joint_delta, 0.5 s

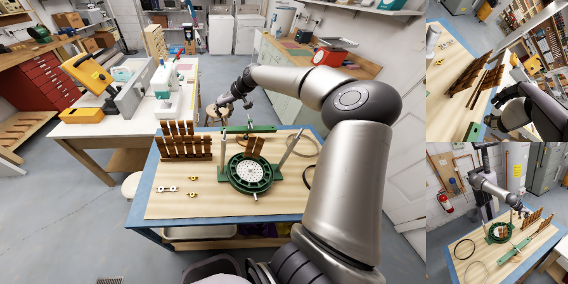R joints 138 32 22 73 -11 -50 -67, 595 -206 1126, 9 -11 -99, 52 86 -5, 22, tips 10 22 105, 18 57 105, 4 57 105, -8 34 56. Torso joints 827. Base. Head -16 47. Camera 128 -24 1500, 65 -18 -73, -27 -96 0

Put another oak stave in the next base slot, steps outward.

R440265392453579690895500t500500500i500500500m500500500r500500500
